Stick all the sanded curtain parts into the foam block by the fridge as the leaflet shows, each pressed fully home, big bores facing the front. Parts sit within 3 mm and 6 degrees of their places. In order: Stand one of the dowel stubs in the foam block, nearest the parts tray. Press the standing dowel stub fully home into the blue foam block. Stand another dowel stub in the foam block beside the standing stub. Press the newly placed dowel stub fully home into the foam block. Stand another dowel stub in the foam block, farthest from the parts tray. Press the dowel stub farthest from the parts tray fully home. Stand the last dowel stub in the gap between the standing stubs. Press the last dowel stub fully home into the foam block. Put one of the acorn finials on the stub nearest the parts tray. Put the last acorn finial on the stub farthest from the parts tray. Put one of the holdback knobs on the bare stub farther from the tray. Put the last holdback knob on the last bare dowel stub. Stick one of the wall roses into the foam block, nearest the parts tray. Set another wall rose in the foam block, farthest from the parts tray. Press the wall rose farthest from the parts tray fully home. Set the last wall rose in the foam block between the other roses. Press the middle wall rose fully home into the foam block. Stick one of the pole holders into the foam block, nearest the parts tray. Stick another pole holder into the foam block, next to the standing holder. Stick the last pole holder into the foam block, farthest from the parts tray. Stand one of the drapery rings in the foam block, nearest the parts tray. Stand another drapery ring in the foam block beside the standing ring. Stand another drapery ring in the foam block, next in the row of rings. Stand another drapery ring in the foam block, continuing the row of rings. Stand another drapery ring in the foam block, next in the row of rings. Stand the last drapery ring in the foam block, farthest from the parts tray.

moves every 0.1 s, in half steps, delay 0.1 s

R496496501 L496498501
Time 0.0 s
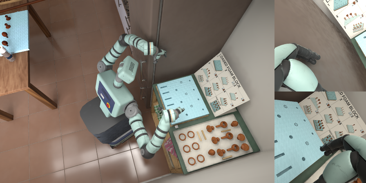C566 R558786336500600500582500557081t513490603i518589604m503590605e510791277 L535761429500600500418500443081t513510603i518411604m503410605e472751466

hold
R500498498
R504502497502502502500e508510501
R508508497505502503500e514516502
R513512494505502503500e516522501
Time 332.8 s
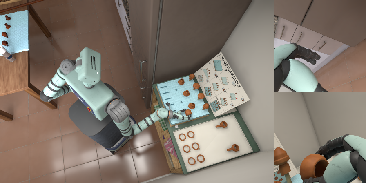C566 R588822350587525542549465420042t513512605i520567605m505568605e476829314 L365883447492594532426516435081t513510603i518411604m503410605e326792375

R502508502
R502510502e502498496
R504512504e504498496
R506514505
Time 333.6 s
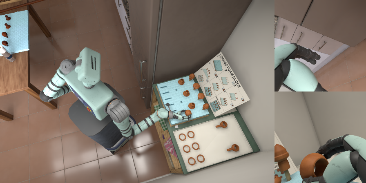C566 R588825350587525542549465420042t515513605i521568605m505568605e476828313 L365883447492594532426516435081t513510603i518411604m503410605e326792375

hold
R504504502t500530491i498482496m500483495
R502502502t500511498i499494499m500494499
R500498500500500500500t500499500i500501500m500501500
Rt500499500i499501500
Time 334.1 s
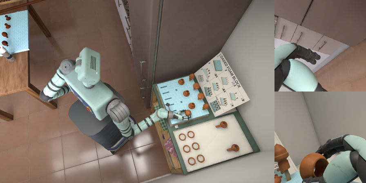C566 R588825350587525542549465420044t515512604i521569605m506569605e476828313 L365883447492594532426516435081t513510603i518411604m503410605e326792375

R500498502t500499500i500502500m500501500
Rt500499500i500502500m500502500
Rt500494499i500505500m500505500
Rt499489499i499510500m499511499
Rt499489500i499510500m500510500
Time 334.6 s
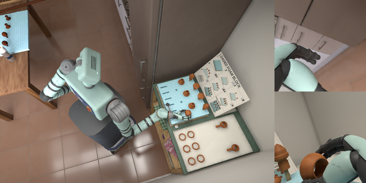C566 R588825350587525542549465420051t515509604i521572605m506572605e476828313 L365883447492594532426516435081t513510603i518411604m503410605e326792375

Rt498494500i499505500m500505500
R500496500i499500500m500499500
R498486504t499500500i500498500
R495474508
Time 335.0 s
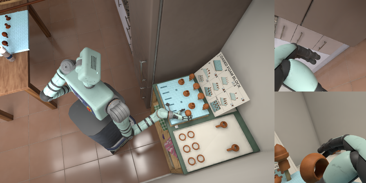C566 R588825350587525542549465420069t513499604i520581605m505581605e476828313 L365883447492594532426516435081t513510603i518411604m503410605e326792375

R493454515i500499500
R493440515500502502500
R504444496494508518500e525498508
R521454474488512537500e547496508
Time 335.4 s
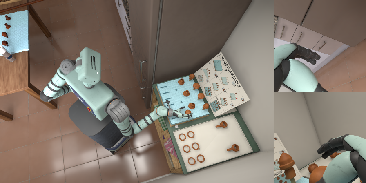C566 R586816352587525542549465420068t513499604i520579605m505579605e476829315 L365883447492594532426516435081t513510603i518411604m503410605e326792375

R528470462487514549500e560494522
R530482459487514553500
R532488459489514553500
R532490459491514553500
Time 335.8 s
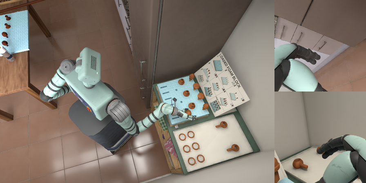C566 R592810344577556530551474418068t513499604i520579605m505579605e489827319 L365883447492594532426516435081t513510603i518411604m503410605e326792375

R532492457491514553500
R532494457493516556500
R534494457495518556500e593444559
R534496455495516554500
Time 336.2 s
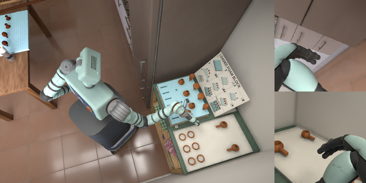C566 R598809334550585519549490414068t513499604i520579605m505579605e507821334 L365883447492594532426516435081t513510603i518411604m503410605e326792375

R535502453497516554500
R532508455499516554500
R528518460500514546500
R523524468499512536500
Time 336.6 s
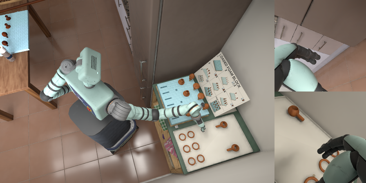C566 R604811324513598514540508409068t513499604i520579605m505579605e526805342 L366883447492594532426516435081t513510603i518411604m503410605e326792375

R512514481498508520500
R503502492
hold
hold
